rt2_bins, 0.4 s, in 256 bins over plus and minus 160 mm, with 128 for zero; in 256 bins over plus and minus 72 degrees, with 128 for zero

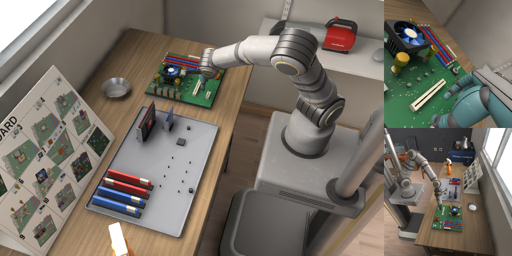R 432 -129 56, 3 3 -100, 20 -98 -3, 18, tips 13 17 105, 13 60 105, 5 37 62. Base. Camera 207 797 926, 18 -63 -76, -95 -31 3

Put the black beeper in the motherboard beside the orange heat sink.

0 109 218 128 126 129 123 223 128 131 127 128 125 127 128 128 127 128 128 128
